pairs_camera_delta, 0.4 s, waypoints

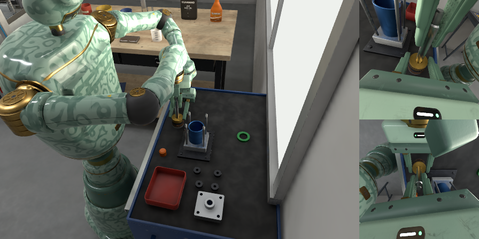R -12 -59 1020, 5 71 70, 100 -4 -3, 15. L -8 -15 1070, -18 95 -26, -97 -13 19, 46. Base. Camera 795, -5 -70 -71

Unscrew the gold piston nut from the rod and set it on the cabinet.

R: position x=+0 y=-1 z=+1 rotation rx=+0.5 ry=+0.6 rz=+0.6 grip=+15 | L: rotation rx=+0.0 ry=+0.0 rz=-0.2 grip=-10 | base forward=+0 left=+0 turn_left=+0.0
